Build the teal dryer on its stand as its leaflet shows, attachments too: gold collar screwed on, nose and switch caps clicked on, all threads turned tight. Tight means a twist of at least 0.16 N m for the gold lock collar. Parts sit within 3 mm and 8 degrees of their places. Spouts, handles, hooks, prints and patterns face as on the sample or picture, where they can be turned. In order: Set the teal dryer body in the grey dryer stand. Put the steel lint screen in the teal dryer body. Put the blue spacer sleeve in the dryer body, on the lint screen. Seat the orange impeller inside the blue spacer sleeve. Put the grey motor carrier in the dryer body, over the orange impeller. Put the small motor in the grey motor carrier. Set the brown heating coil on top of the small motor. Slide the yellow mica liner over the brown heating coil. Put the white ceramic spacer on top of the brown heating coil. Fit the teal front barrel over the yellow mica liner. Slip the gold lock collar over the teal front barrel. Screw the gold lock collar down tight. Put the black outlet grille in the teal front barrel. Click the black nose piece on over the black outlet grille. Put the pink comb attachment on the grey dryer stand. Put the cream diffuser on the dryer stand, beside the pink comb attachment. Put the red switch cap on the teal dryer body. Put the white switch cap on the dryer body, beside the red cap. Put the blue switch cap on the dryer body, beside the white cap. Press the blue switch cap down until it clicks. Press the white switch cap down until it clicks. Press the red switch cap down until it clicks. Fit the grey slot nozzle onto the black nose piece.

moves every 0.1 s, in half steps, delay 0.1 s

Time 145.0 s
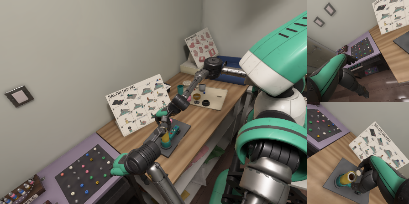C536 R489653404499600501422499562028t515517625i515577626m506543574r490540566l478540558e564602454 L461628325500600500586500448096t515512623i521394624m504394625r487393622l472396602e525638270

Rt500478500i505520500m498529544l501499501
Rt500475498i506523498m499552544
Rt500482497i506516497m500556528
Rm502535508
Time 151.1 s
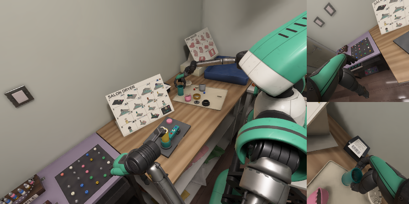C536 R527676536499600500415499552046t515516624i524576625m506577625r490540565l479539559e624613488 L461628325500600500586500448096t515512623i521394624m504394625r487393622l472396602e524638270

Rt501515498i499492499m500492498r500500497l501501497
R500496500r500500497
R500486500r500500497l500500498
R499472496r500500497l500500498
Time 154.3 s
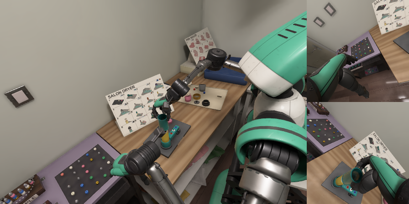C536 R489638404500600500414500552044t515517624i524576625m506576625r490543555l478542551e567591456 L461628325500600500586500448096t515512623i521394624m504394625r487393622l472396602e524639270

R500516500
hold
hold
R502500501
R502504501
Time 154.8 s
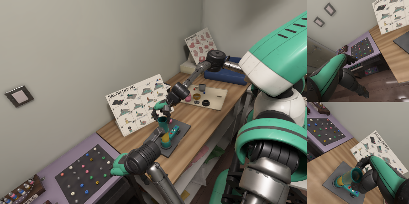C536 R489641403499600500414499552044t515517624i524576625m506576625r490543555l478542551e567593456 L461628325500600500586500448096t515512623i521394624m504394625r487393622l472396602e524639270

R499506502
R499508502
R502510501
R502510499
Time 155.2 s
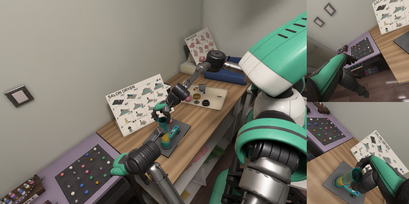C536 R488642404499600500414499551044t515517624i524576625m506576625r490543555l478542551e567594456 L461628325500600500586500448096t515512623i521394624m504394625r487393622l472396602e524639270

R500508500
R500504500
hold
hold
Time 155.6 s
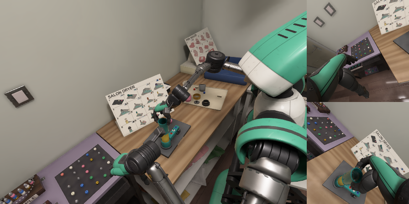C536 R489644404499600500414499551044t515517624i524576625m506576625r490543555l478542551e567595456 L461628325500600500586500448096t515512623i521394624m504394625r487393622l472396602e524639270

R500510500
R500522500
R502534501e498508499
R502538501498500499500
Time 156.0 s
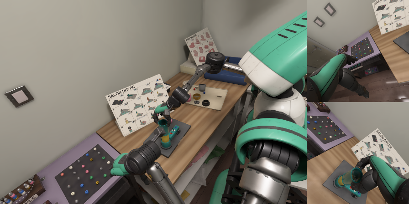C536 R489648404499600500414499552044t515517624i524576625m506576625r490543555l478542551e566596456 L461628325500600500586500448096t515512623i521394624m504394625r487393622l472396602e524639270

R500542500
R500542500
R500534500
R502524501
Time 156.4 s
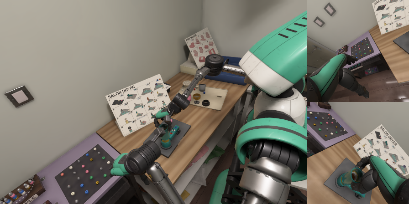C536 R488657404500600499414500552044t515517624i524576625m506576625r490543555l478542551e566600457 L461628325500600500586500448096t515512623i521394624m504394625r487393622l472396602e524639270

R502518501
R500514500
R500508500
hold
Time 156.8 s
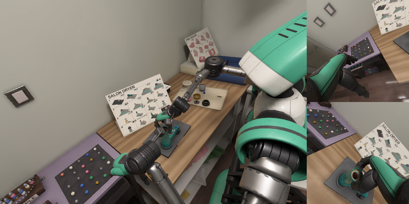C536 R488660404500600499414500552044t515517624i524576625m506576625r490543555l478542551e566602457 L461628325500600500586500448096t515512623i521394624m504394625r487393622l472396602e524638270

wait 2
Rt501508499i499496500m500497500
R500500500t500501500i500499500m500499500
Rt500499500i500501500m500501500
Rt500498500i500502500m500501500
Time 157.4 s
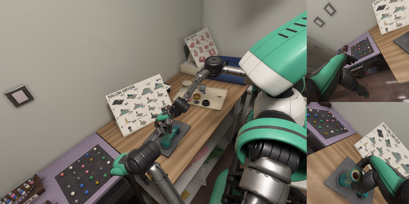C536 R488660404500600499414500552046t515515624i524576626m506576625r490543555l478542551e566602457 L461628325500600500586500448096t515512623i521394624m504394625r487393622l472396602e524638270

R501496498t500498500i500503500m500502500
R501488498t500498500i500503500m500503500
R500474500t500494500i500506500m500507500r500498504l500499503
R500464500t500496500m500506500
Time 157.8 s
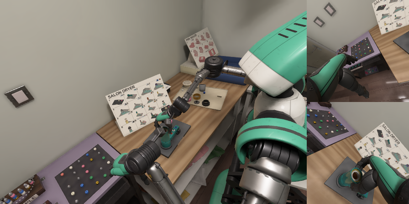C536 R488659404500600499414500552050t515513625i524579626m506579625r490543555l478542551e566602457 L461628325500600500586500448096t515512623i521394624m504394625r487393622l472396602e524638270

R502464501t500497500r500498507l501498506e502476499
R502470501r500500504l500499504
R500482500r500500503l500500503
Rr500500502l500500502
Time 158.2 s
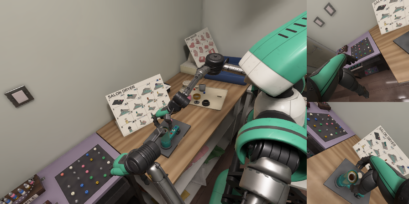C536 R489652404500600499414500552060t515509625i524584626m506584625r490541562l478540556e566598457 L461628325500600500586500448096t515512623i521394624m504394625r487393622l472396602e524639270

Rr500500502
Rr500500502
R501500502t500497500i500503500m500503500r500500502l501500501
R509498513t500495500i500505500m500505500
R517498528498500501500r500499501l500500501
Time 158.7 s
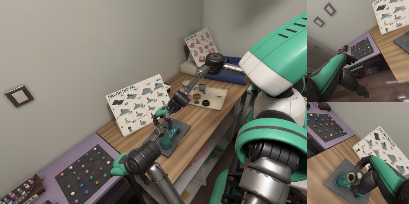C536 R489651404500600499414500552061t515509625i524584626m506585625r490541565l478540558e566597457 L461628325500600500586500448096t515512623i521394624m504394625r487393622l472396602e524639270

R529502550495498503500r500499501l500499501
R542508571493498504500
R552510584490498505500e583512581
R557512590490498505500e596510578
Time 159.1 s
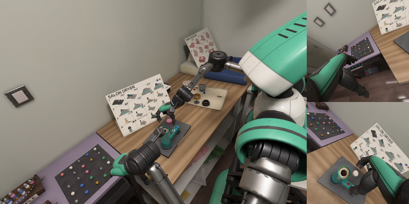C536 R496652416497600495414500551069t515504625i524589626m506589625r490540566l479539560e580599472 L461628325500600501586500448096t515512623i521394624m504394625r487393622l472396602e524639270

R556512592490498505500e604514570
R556512592490496505500e610520559
R556514592490496505500e613520548
R556516592488498505500e615520536
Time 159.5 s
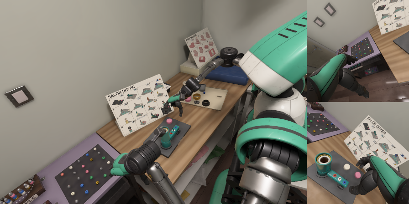C536 R506655433493599488413499549069t515504625i524589626m506589625r490540566l479539560e597602482 L461628325500600501586500448096t515512623i521394624m504394625r487393622l472396602e524639270

R556514594488498505500e619518527
R556514594490498505500e613516512
R555514591490498505500
R555514591490496505500
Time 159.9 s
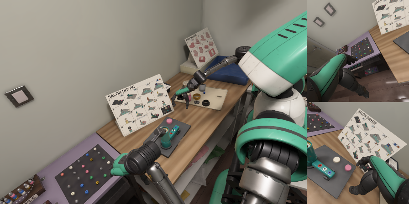C536 R520658455488597479412499547069t515504625i524589626m506589625r490540566l479539560e629607488 L461628325500600501586500448096t515512623i521394624m504394625r487393622l472396602e525638270

R556518592491496504500
R554516593490498505500
R554516593488498505500
R556518594488498505500
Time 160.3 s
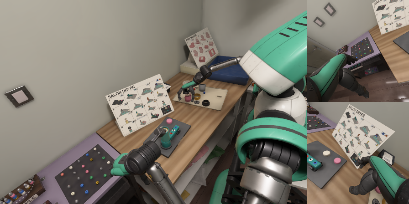C536 R532662475485595472411499545069t515504625i524589626m506589625r490540566l479539560e648609485 L461628325500600501586500448096t515512623i521394624m504394625r487393622l472396602e525638270

R555516591490496505500
R555518591490496505500
R555520591491496504500
R555524591491498504500
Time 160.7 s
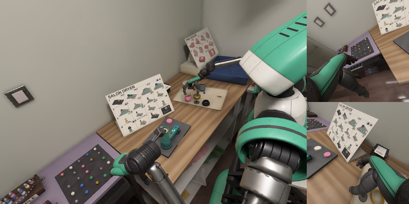C536 R544666495482591463410499543069t515504625i524589626m506589625r490540566l479539560e656610482 L461628325500600501586500448096t515512623i521394624m504394625r487393622l472396602e525638270

R553530589490498505500
R550536584490496505500
R540540568493496504500
R529544550495498503500
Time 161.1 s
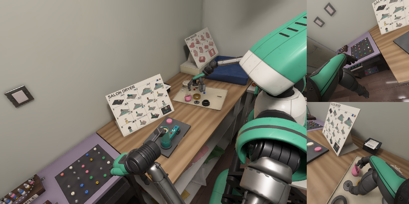C536 R555673513480588456409499541069t515504625i524589626m506589625r490540566l479539560e655611482 L461628325500600500586500448096t515512623i521394624m504394625r487393622l472396602e525638270

R517540528
R507530510
R502516501
hold
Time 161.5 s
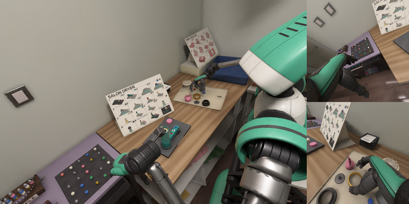C536 R558680518479587455409499540069t515504625i524589626m506589625r490540566l479539560e653612483 L461628325500600500586500448096t515512623i521394624m504394625r487393622l472396602e525638270

hold
hold
R498510499
R496522499
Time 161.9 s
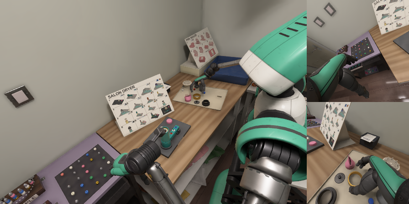C536 R558681518479587455409499540069t515504625i524589626m506589625r490540566l479539560e653612483 L461628325500600500586500448096t515512623i521394624m504394625r487393622l472396602e525638270

R498532499498500499500
R500536500
R500532500
R500520500
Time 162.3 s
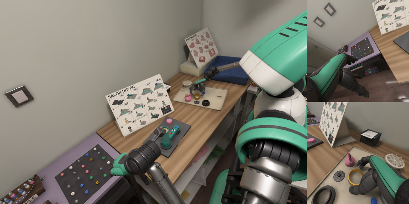C536 R557688518479586454409500540069t515504625i524589626m506589625r490540566l479539560e650614484 L461628325500600500586500448096t515512623i521394624m504394625r487393622l472396602e525638270

R500508500
R500502500
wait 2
R500502500t500502500i500498500m500497500
R500504500t500505500i500496500m500495500
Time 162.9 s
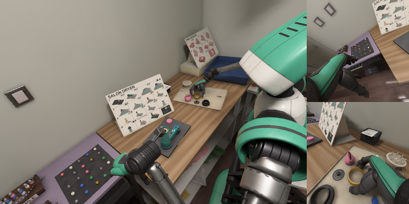C536 R557690518479586454409499540069t515504625i524589626m506589625r490540566l479539560e649614484 L461628325500600500586500448096t515512623i521394624m504394625r487393622l472396602e525638270

Rm500495500
Rt500504500i500496500m500495500
Rt500504500i500496500m500495500
Rt500504500i500496500m500495500
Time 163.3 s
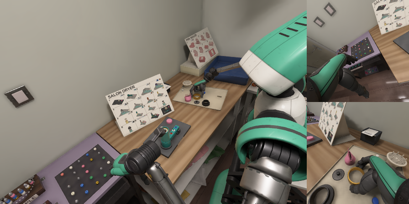C536 R557690518479586454409499540060t515509625i524585626m506584625r490540566l479539560e649615484 L461628325500600500586500448096t515512623i521394624m504394625r487393622l472396602e525638270

Rt500504500i500495500m500498500
Rt500499500i500495500m500501500
Rt500501500i500499500m500499500
Rt500508500i499498500m500495499r500500499l500500499
R500498500t501516498i499495499m500492498r500500497l501500497
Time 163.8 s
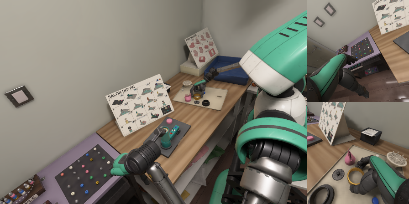C536 R557690518479586454409499540056t515509625i524581626m506581626r490540566l479539559e649615484 L461628325500600500586500448096t515512623i521394624m504394625r487393622l472396602e525638270

R500486500t501519498i499492499m500491498
R498470499r500500497l501501497
R496448493500496500500t501518498i499490499m500490498r500500497l501501497
R489430482500490500500r500500497
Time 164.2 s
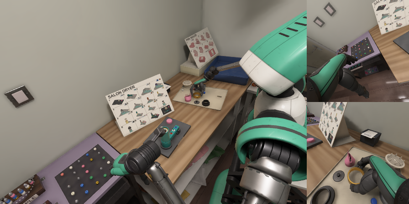C536 R557686518479586454408499540054t515512624i524580625m506581625r490540563l479539556e650614484 L461628325500600500586500448096t515512623i521394624m504394625r487393622l472396602e525638270

R477422464500484500500r500500497l500500498
R464422444500478500500i499491499r500500497l500500498
R455432426500476500500
R448446416500476500500
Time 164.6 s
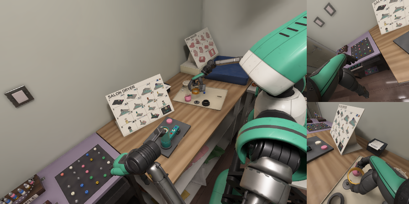C536 R551670509486587452404499528054t515511624i524580625m506580625r490540559l479540553e652611483 L461628325500600500586500448096t515512623i521394624m504394625r487393622l472396602e525638270

R443460410500476500500r500501498l500501498
R442468408500474500500
R442474408498476499500e457494512
R442476406498476499500t500518498r499501499l500501499
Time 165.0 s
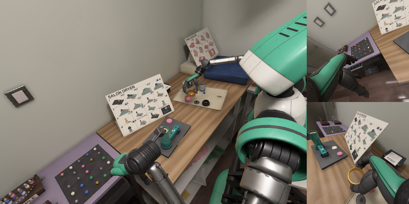C536 R540662489495587451400500510054t515511624i524580625m506580625r491541557l479541551e647611485 L461628325500600500586500448096t515512623i521394624m504394625r487393622l472396602e525638270

R442476406499476502500
R442478406500476500500
R442478406500476500500r500502499
R440478405499476502500e428492504
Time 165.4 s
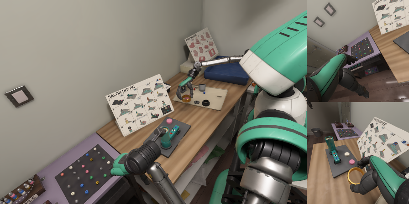C536 R526656466505587451401500489054t515511624i524580625m506580625r490542556l478541551e631611488 L461628325500600500586500448096t515512623i521394624m504394625r487393622l472396602e525638270

R442478406500476500500e421490500
R442476406500476500500e418492495
R442478406500478500500e414494489
R442478406499478502500e411494482
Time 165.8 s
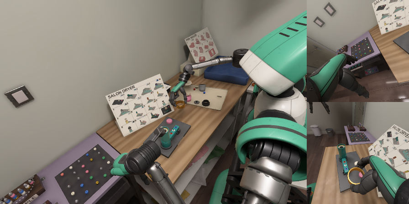C536 R513652445514587453404500471054t515511624i524580625m506580625r490543556l478541551e612609487 L461628325500600500586500448096t515512623i521394624m504394625r487393622l472396602e525638270

R442478406499476502500e409494475
R443478404500476500500e406494466
R443480404500478500500e406496458
R440482405499478502500e406496450
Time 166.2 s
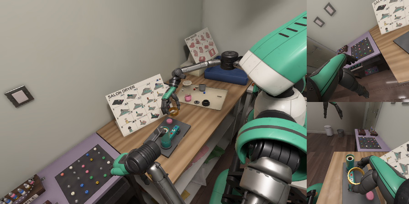C536 R502648427522587456410501456054t515511624i524580625m506580625r490543556l478541551e597608483 L461628325500600500586500448096t515512623i521394624m504394625r487393622l472396602e525638270

R442492406499478502500e409500440
R447502411500478500500e413506433
R458512429500486500500e437510444
R472526452499494502500e463514464
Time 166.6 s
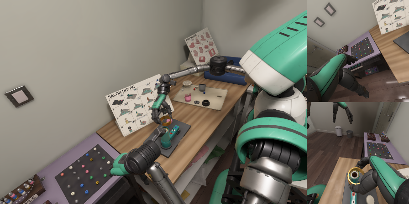C536 R490647408529587460419501442054t515511624i524580625m506580625r490543556l478541551e577607470 L461628325500600500586500448096t515512623i521394624m504394625r487393622l472396602e525638270

R488528478499498502500
R497526495
R500516500
hold
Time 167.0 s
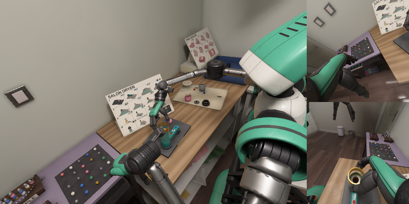C536 R488652404530587460420500441054t515511624i524580625m506580625r490543556l478541551e572610464 L461628325500600500586500448096t515512623i521394624m504394625r487393622l472396602e525638270

hold
hold
R501500502
R501502502502500501500
R502506501504500501500
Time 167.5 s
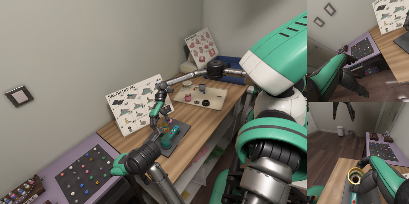C536 R488653404529587460419500441054t515511624i524580625m506580625r490543556l478541551e572611464 L461628325500600500586500448096t515512623i521394624m504394625r487393622l472396602e525638270

R502508501
R502508501
R500508500
R500508500
